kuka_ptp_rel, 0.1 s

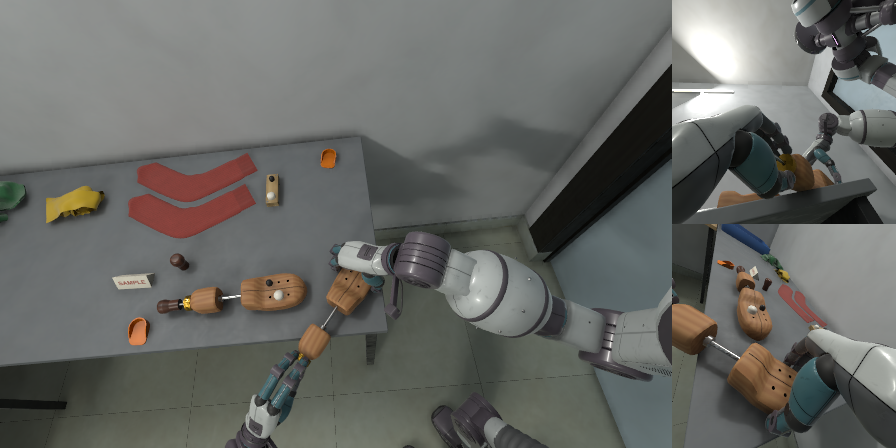R joints 17 17 -23 132 3 -79 16, 509 -75 28, 7 2 -100, 96 26 7, 77, tips 22 7 153, 30 105 155, 6 104 154. L joints 12 31 -17 86 -16 81 58, 448 154 28, 26 -97 1, -7 -2 -100, 26, tips 21 -35 153, 34 -81 155, 8 -80 154. Torso joints 480. Base. Camera 282 110 813, 41 -27 -87, -67 -74 -8

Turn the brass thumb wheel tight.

R: GRIP(61.9)
L: GRIP(12.7)
L: SET_thumb({thumb_x -1.9, thumb_y 6.1, thumb_z 1.0})
L: SET_index({index_x 0.9, index_y -4.2, index_z 1.1})
L: SET_middle({middle_x 0.0, middle_y -3.0, middle_z 1.1})
